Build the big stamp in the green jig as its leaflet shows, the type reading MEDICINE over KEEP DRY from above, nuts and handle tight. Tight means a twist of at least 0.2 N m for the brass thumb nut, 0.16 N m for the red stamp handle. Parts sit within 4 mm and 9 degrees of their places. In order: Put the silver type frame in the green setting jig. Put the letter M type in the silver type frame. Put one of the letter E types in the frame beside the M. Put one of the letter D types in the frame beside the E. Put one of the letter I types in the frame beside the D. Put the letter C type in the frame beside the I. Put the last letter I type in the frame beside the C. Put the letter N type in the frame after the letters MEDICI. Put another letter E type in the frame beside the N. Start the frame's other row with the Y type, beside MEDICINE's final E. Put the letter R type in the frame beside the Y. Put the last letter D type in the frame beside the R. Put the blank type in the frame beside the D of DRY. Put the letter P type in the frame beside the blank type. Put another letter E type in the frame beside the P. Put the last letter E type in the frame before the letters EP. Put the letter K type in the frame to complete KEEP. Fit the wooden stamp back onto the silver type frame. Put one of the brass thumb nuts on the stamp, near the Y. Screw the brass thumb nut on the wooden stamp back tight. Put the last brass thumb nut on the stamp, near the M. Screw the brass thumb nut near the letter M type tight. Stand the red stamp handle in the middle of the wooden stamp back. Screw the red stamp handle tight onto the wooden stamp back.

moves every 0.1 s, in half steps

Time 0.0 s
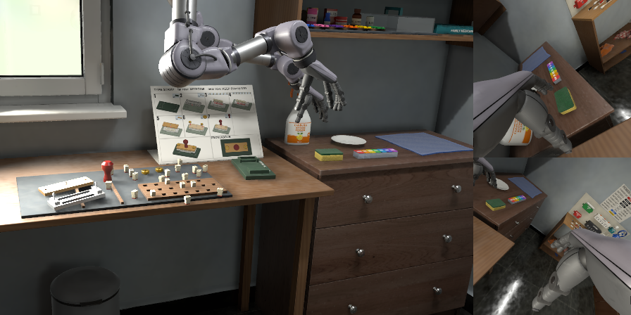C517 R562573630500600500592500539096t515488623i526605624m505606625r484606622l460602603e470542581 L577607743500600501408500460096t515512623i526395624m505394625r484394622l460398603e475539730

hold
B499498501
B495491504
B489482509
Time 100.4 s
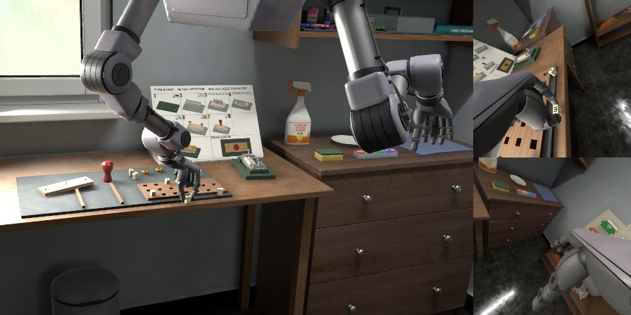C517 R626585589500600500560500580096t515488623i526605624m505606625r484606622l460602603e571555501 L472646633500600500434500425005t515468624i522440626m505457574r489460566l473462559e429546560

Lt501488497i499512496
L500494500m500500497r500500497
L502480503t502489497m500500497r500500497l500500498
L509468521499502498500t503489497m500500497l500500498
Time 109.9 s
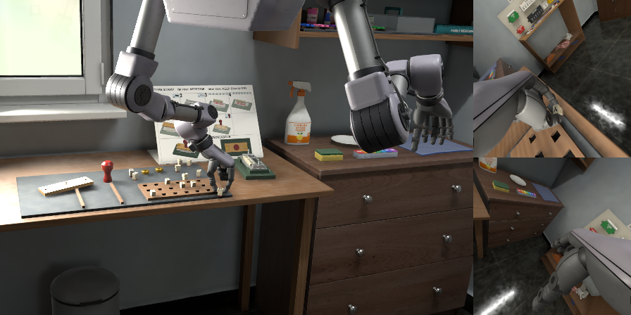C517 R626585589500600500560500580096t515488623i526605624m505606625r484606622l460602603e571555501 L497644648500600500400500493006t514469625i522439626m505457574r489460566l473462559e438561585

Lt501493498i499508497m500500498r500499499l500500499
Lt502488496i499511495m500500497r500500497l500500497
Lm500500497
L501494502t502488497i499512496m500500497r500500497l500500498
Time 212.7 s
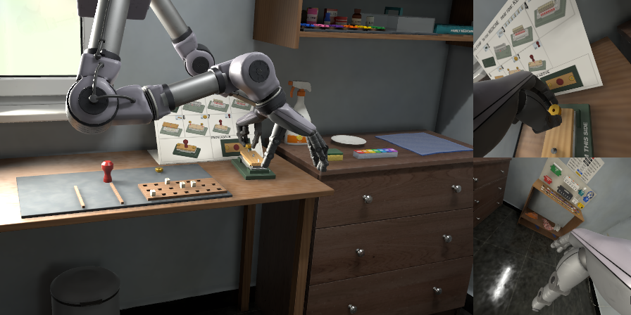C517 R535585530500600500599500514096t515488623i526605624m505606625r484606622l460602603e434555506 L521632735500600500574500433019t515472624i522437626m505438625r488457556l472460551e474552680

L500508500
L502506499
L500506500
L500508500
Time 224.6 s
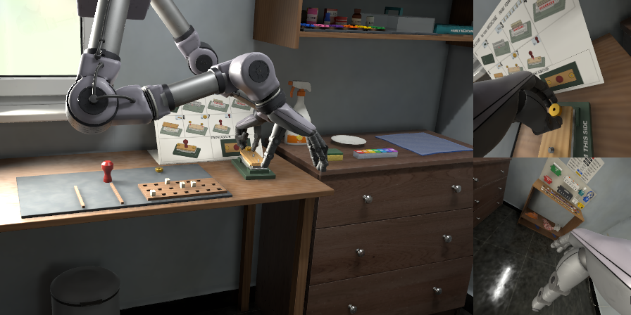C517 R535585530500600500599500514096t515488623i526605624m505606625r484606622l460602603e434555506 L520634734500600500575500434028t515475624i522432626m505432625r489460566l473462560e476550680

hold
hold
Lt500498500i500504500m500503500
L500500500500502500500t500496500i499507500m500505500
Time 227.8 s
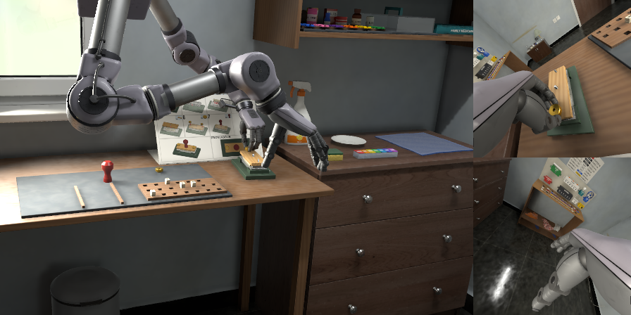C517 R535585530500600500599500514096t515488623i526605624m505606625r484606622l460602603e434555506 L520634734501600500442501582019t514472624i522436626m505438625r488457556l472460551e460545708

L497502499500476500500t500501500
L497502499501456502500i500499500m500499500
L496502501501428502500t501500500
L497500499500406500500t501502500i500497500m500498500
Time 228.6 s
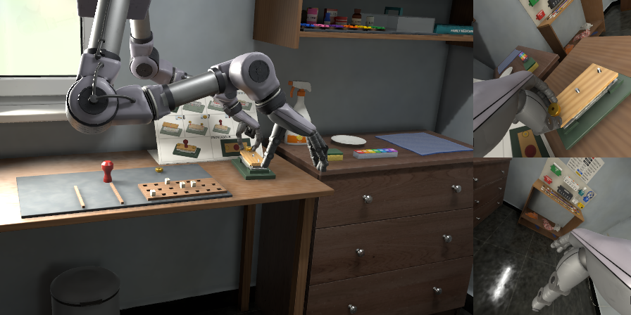C517 R535585530500600500599500514096t515488623i526605624m505606625r484606622l460602603e434555506 L520634734499600499401499484027t514474624i522432626m505433625r488458556l472461552e429557699

L502500499503412498500
L503500498503412498500m500501500
L502500499502408499500
L502500499502402499500m500501500
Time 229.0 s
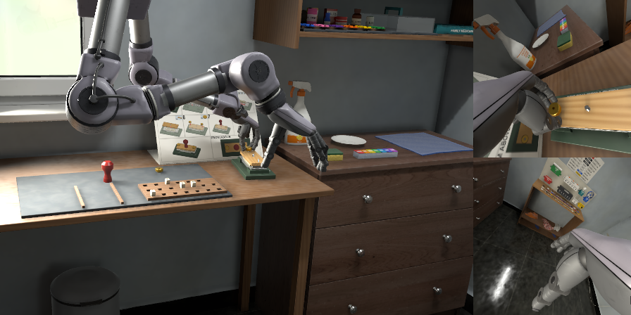C517 R535585530500600500599500514096t515488623i526605624m505606625r484606622l460602603e434555506 L520634734500600499433499426027t514474624i522432626m505434625r488458556l472461552e430562686

L504500499503396501500
L504500499503394501500i500499499m500499500r500501503l500501502
L503498501503394501500
L501498502501394502500r500501503l500501502
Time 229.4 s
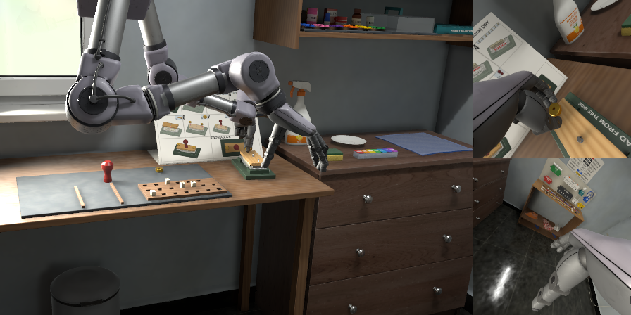C517 R535585530500600500599500514096t515488623i526605624m505606625r484606622l460602603e434555506 L520635734500600500506499400027t514474624i522431625m505433625r488459559l473462553e446563678

L503498501501394502500i500501500r500501504l500501503
L503498501501398502500i500501500r500501505l500501504
L503498501501404502500t501500500m500499501r500501505l500500504
L500498500501430502500l500500503
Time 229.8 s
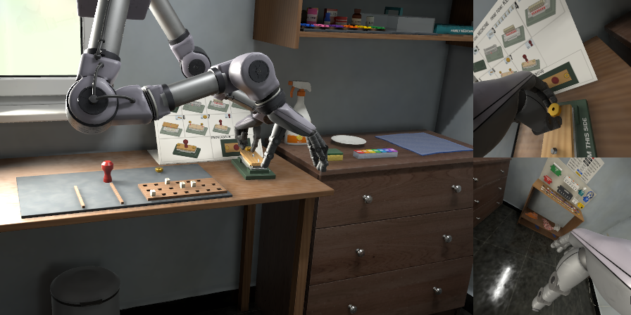C517 R535585530500600500599500514096t515488623i526605624m505606625r484606622l460602603e434555506 L521635734501600500571500429027t515474624i522432625m505432625r489460564l473462558e471553679

L500496500r500500502
L496500498499494503500l500500501
hold
hold
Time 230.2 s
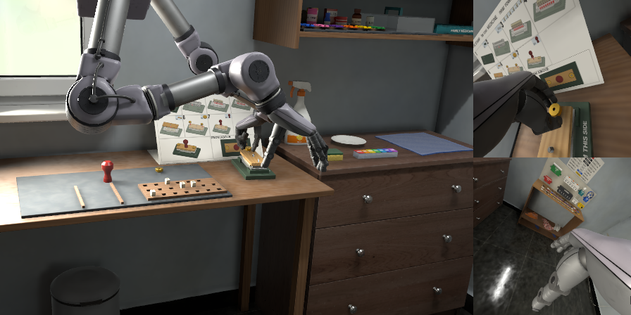C517 R535585530500600500599500514096t515488623i526605624m505606625r484606622l460602603e434555506 L520634734500600500575500434027t515474624i522432625m505432626r489460566l473462559e477550680

Lm500501500
L500500500500502500500t500497500i500504500m500505500
L501500502500506500500t500496500i500505500m500506500
L500500500500514500500i500505500m500506500
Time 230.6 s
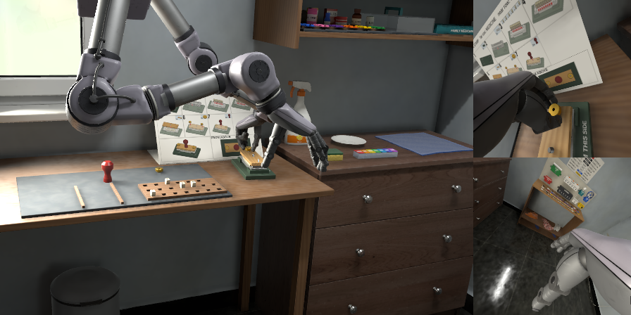C517 R535585530500600500599500514096t515488623i526605624m505606625r484606622l460602603e434555506 L521634734500600500574500432022t515472624i522435625m505436626r489460566l473462559e476550680

L500500500500526500500t500501500m500501500
L500500500500554500500t500494498i500503499m500503498
L500500500499584498500t501485496i499507498m500507497r500500498l500500498
L499502498499602498500t502477492i499511496m500510495r500500497
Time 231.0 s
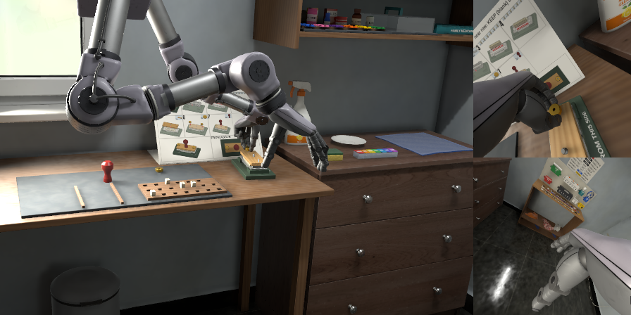C517 R535585530500600500599500514096t515488623i526605624m505606625r484606622l460602603e435555506 L521634734500600500542500409019t515471624i522436625m505438625r489460565l473462559e462558678

L499500498502608499500t502479493r500500497l500500497
L499500498502606499500i499512496m500510496r500500497
L498500501499606498500i499513496r500500497l500500498
L498500501499606498500r500500497l500500498
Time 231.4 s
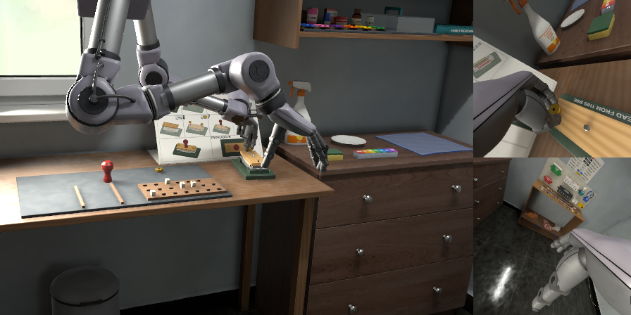C517 R535585530500600500599500514096t515488623i526605624m505606625r484606622l460602603e435555506 L520634734499600500453500412018t516470624i522436625m505438625r489460560l473462555e439564680

L498500501499608498500
L500500500499600498500r500499497l500499498
L500500500499594498500
L498500501497586499500t501480493l500499498
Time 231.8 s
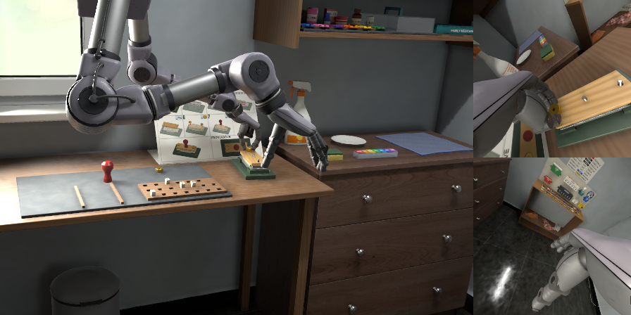C517 R535585530500600500599500514096t515488623i526605624m505606625r484606622l460602603e434555506 L520635734499600501406500466018t516470624i522436625m505438625r488459557l473461553e428561691

L498500501497584499500r500499499l500499498
L498500501497586499500
L498500501498588501500
L498500501497590502500r500499499l500499499
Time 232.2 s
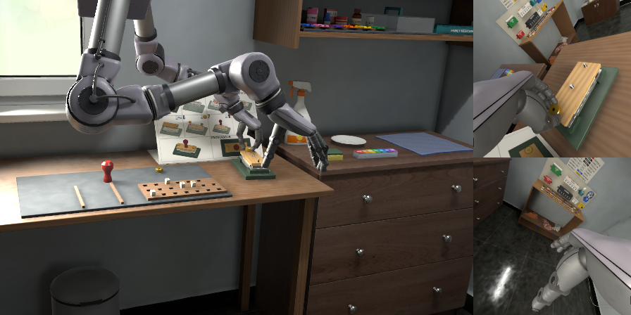C517 R535585530500600500599500514096t515488623i526605624m505606625r484606622l460602603e434555506 L520635734500600502405499530018t515470623i522436625m505438625r488458557l472460551e433554704

L497500502497590502500
L497500502496584501500
L498500504498580501500
L498498501498556501500
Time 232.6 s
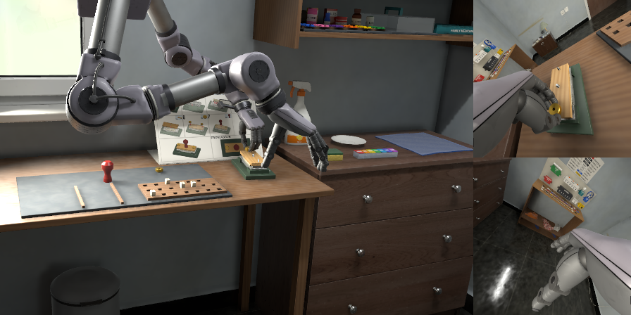C517 R535585530500600500599500514096t515488623i526605624m505606625r484606622l460602603e434555506 L520635735501600501439500579018t515470623i522436625m505438625r488457556l472460551e454547708

L499498498497526502500
hold
hold
Lt503481494i499512496
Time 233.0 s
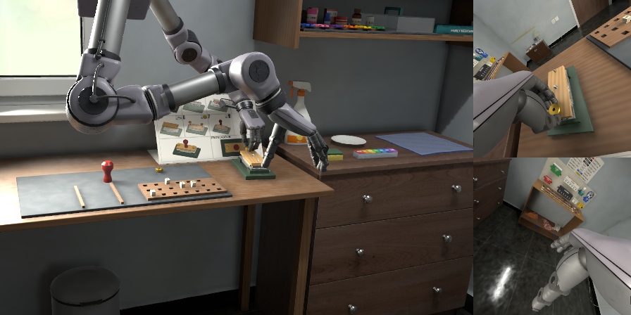C517 R535585530500600500599500514096t515488623i526605624m505606625r484606622l460602603e434555506 L520634735500600500444500583018t514470624i522436625m505438625r488457556l472460551e461544708

L499500498500496500500t501491497i500506498m500505498
L499500498500490500500t501500500i500499500m500500501
L498500501500474500500t500501500m500499500
L498500501501454502500i500499500
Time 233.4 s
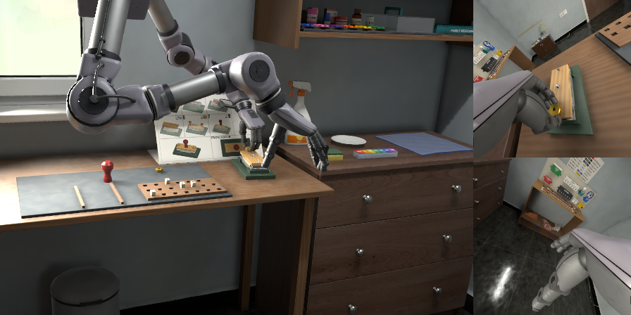C517 R535585530500600500599500514096t515488623i526605624m505606625r484606622l460602603e434555506 L520634735500600500433500574021t514472624i522435625m505437626r488457556l472460551e456547708

L497502499501428502500i500499500m500499499
L497502499500406500500t500501500i500498500m500499500
L497500499499402498500t501502500i500497500m500498500
L500500500501410497500t500501500m500499499
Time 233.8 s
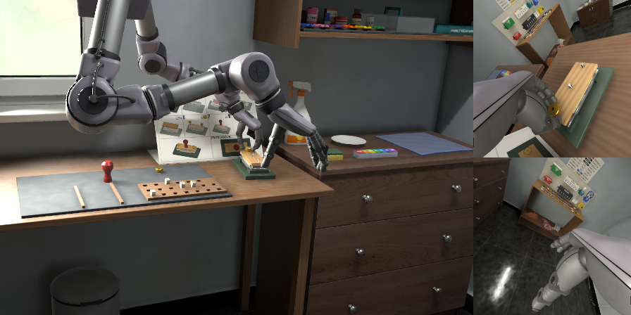C517 R535585530500600500599500514096t515488623i526605624m505606625r484606622l460602603e434555506 L520635734498600500403498525025t514473624i522432625m505434626r488457556l472460551e434554705

L502500499502412496500m500500499
L502498496502410496500r500500501l500500501
L503498498502410499500i500501500m500499500r500501505l500501504
L504498499502412499500m500499500
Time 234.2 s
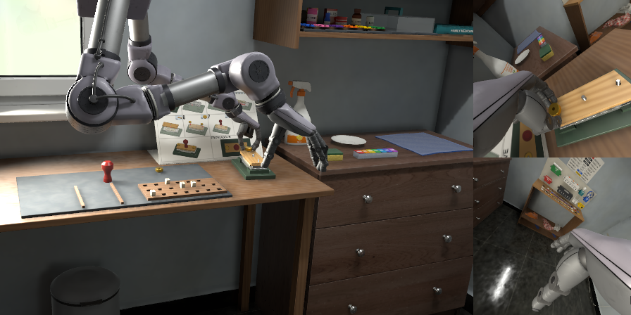C517 R535585530500600500599500514096t515488623i526605624m505606625r484606622l460602603e434555506 L520634734499600499412499453026t514473624i522432625m505433625r488458559l472460553e428560692

L504500499503410498500r500501504l500502503
L502502499503404501500t501501500r500501504l500502503
L503500501503398501500r500501504l500501504
L506498501503394501500r500501504
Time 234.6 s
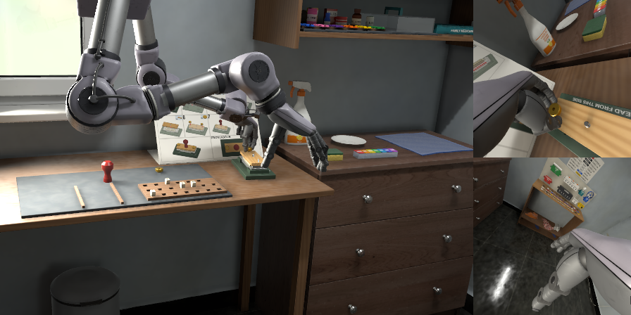C517 R535585530500600500599500514096t515488623i526605624m505606625r484606622l460602603e434555506 L520635734500600499467499406027t515474624i522432625m505432625r489460564l473462558e437564681

L503498501503394501500l500500502
L503498501503396501500
L503498501501394502500l500500501
L503498501501396502500
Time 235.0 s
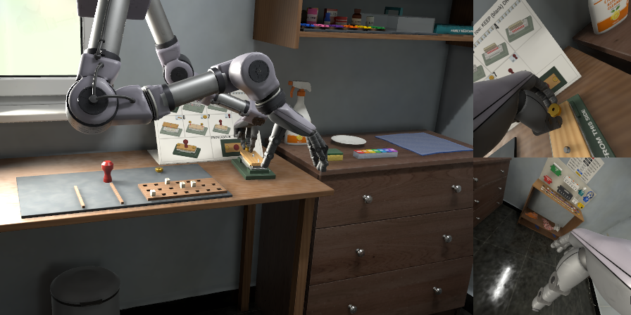C517 R535585530500600500599500514096t515488623i526605624m505606625r484606622l460602603e434555506 L521635734501600500543499410027t515474624i522432625m505432625r489460566l473462559e458560677

L503498501501402502500t500500501
L500498500499430503500
L500496500499468503500
hold
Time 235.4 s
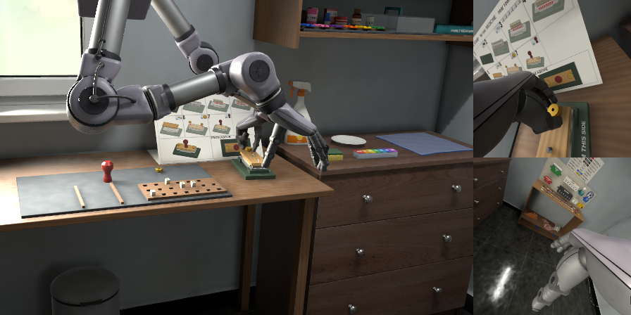C517 R535585530500600500599500514096t515488623i526605624m505606625r484606622l460602603e434555506 L521635734500600500575500434027t515474625i522432625m505432625r489460566l473462559e477550680

hold
Lt500498500
L500498500500502500500t500495500i500504500m500504500
L497500499500506500500t500494500i500505500m500505500
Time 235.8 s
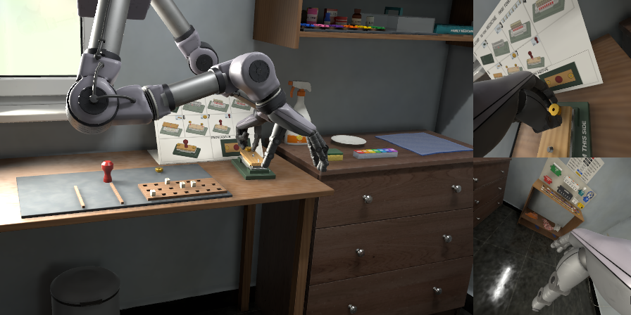C517 R535585530500600500599500514096t515488623i526605624m505606625r484606622l460602603e434555506 L521634734500600500574500433023t515472625i522434625m505434625r489460566l473462559e477550680

L497500499501516502500t500494500i500505500m500505500
L498500501501526502500t500499499i500500499m500505500
L500502500500552500500t500491498i500504499m500502499
L500502500499586498500t501482494i499508498m500506497r500500497l500500498
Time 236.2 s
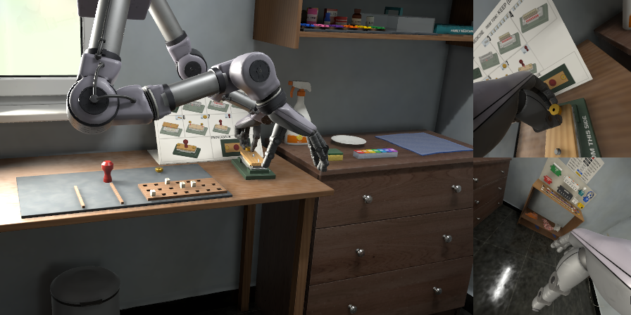C517 R536585530500600500599500514096t515488623i526605624m505606625r484606622l460602603e434555506 L521634734499600500557500418021t516472625i522435625m505437626r489460566l473462559e468555678

L497502499499602498500t502474491i499512497m500509495
L497502499500606500500i499512496r500500497l500500497
L498500501502608499500i499513496r500500497
L498500501501608497500m500509496l500500498
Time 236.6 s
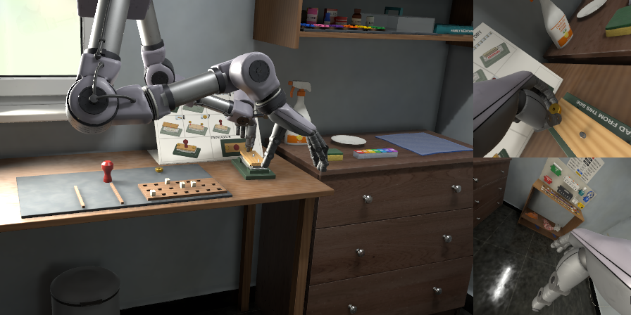C517 R535585530500600500599500514096t515488623i526605624m505606625r484606622l460602603e435555506 L520635734499600500472500404018t516469624i522435625m505437625r489460561l473462556e444563679

L498500501499606498500r500500497l500500498
L498500501499604498500
L498500501499600498500t501477492r500499497l500499498
L498500501499590498500
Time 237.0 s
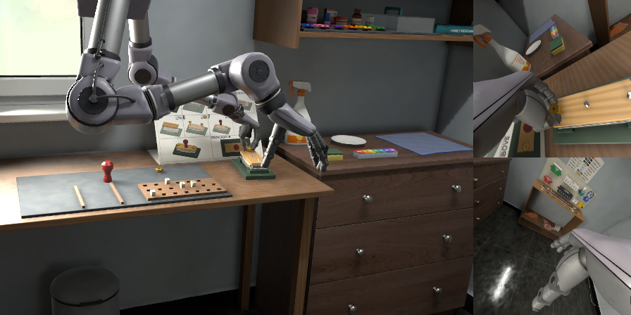C517 R535585530500600500599500514096t515488623i526605624m505606625r484606622l460602603e434555506 L520635734499600501414500450018t515469624i522435625m505437625r488459558l473461554e430562688

L498500501499586498500r500499498l500499498
L498502501497586499500
L498502501498586501500
L498500501498588501500t503477492r500499499l500499498
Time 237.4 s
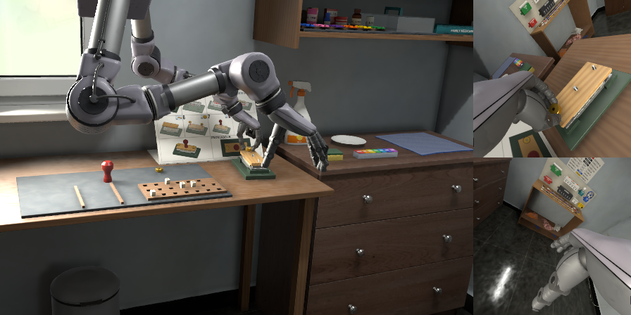C517 R535585530500600500599500514096t515488623i526605624m505606625r484606622l460602603e434555506 L520635734500600501401499512018t515469624i522435625m505437625r488459557l472461552e430556701

L498502501498592501500
L498500501497592499500
L500500500496582501500
L500502500497576502500
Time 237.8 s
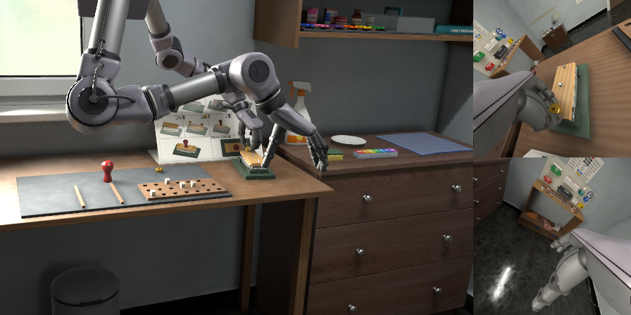C517 R535585530500600500599500514096t515488623i526605624m505606625r484606622l460602603e434555506 L520635735500600501428500570018t515469624i522435625m505437624r488458556l472460551e447549708

L499500498498560501500
L499498498498530501500
hold
L499500498t501483495i499510497m500507498r500499500
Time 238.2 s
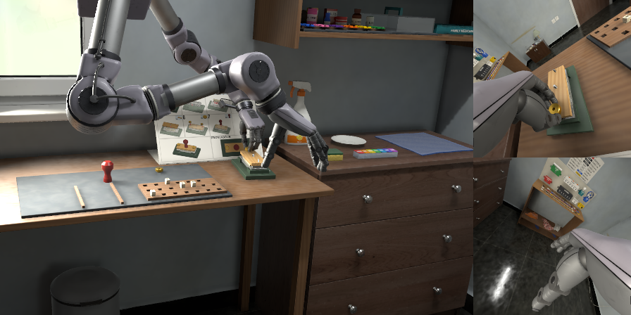C517 R535585530500600500599500514096t515488623i526605624m505606625r484606622l460602603e434555506 L520635735500600500444500583018t515469624i522435625m505437625r488458556l472460551e461544708

Lt502482494i499511496
Lt501490497i500506498m500504498
L499500498500496500500t500499500i500501500m500501500r500501500
L499500498500484500500t501500500i500499501m500500499
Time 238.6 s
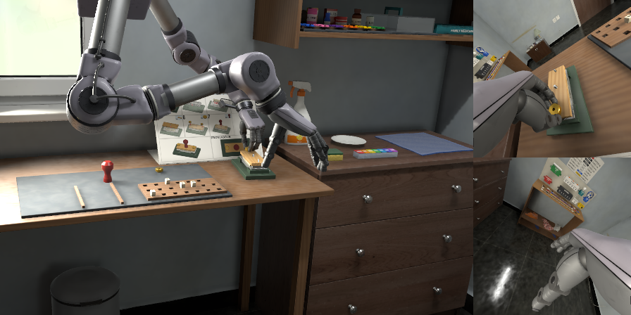C517 R535585530500600500599500514096t515488623i526605624m505606625r484606622l460602603e434555506 L520634735500600500442500581021t515471625i522435625m505436625r488457556l472460551e460545708

L500502500500468500500i500499500m500499500
L500502500500444500500t500500499i500499500
L499502498500416500500i500499500m500499500
L496502498500404500500t500502500i500497500m500497500
